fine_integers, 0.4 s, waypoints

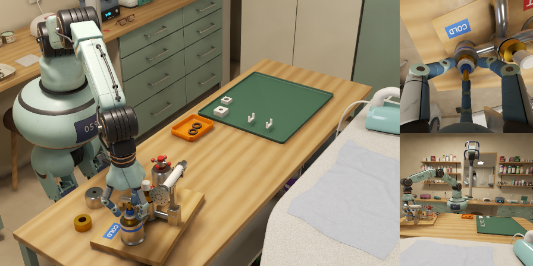R 576 -326 121, 0 0 -100, 59 81 0, 46, tips 0 -31 147, 27 15 147, -27 16 147. Base. Camera 1333 -1034 996, -50 67 -54, 81 59 -2
57648,-32551,12090,-9666,-29877,-72,4597,0,-3068,14653,2662,1510,14686,-2745,1578,14694,0,0,0

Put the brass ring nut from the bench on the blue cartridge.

57671,-32586,13058,-9662,-29872,-67,4068,0,-2817,14653,2425,1465,14689,-2514,1444,14756,3,-2,1
